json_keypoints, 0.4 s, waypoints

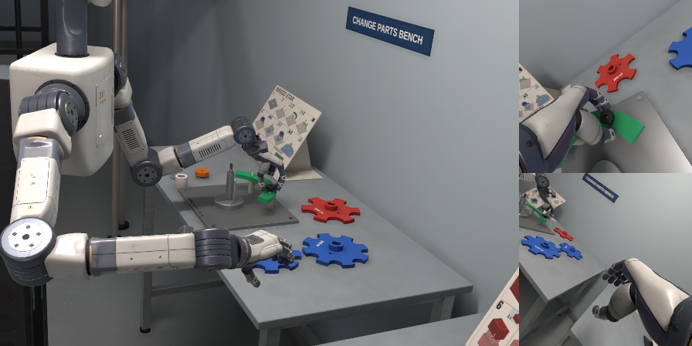R 559 -320 213, 31 40 -86, 53 68 50, 56, tips 15 11 125, 21 82 126, 4 82 125, -12 83 122, -27 85 109. L 552 442 96, 2 -2 -100, -84 -54 -1, 37, tips 16 -21 124, 24 -74 125, 6 -73 125, -10 -41 58, -22 -41 52. Base. Camera 548 -1542 887, -2 94 -35, 100 5 8
{"right": {"points": [522.3, -368.2, 317.1, 539.0, -346.2, 194.3, 579.3, -294.6, 232.4], "thumb": [14.5, 11.4, 124.7], "index": [21.0, 81.9, 125.7], "middle": [4.1, 82.5, 125.4], "ring": [-12.4, 82.7, 121.7], "little": [-27.3, 84.6, 109.4]}, "left": {"points": [549.7, 443.8, 216.3, 528.4, 426.6, 96.0, 576.5, 457.1, 96.6], "thumb": [15.6, -21.2, 123.9], "index": [24.0, -73.8, 125.3], "middle": [6.4, -72.5, 124.6], "ring": [-9.9, -41.5, 57.7], "little": [-21.5, -40.8, 52.2]}, "base": [0.0, 0.0, 0.000]}

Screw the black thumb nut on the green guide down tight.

{"right": {"points": [522.2, -368.2, 317.2, 539.0, -346.3, 194.4, 579.2, -294.6, 232.5], "thumb": [14.6, 11.2, 124.7], "index": [21.0, 82.1, 125.7], "ring": [-12.5, 82.6, 121.7], "little": [-27.4, 84.4, 108.8]}, "left": {"points": [552.7, 429.5, 220.1, 528.4, 412.6, 100.0, 579.4, 444.7, 100.2], "thumb": [15.6, -18.8, 124.3], "index": [24.0, -74.5, 125.3], "middle": [6.4, -74.7, 125.0], "ring": [-9.9, -40.2, 63.5], "little": [-21.1, -39.5, 56.7]}}
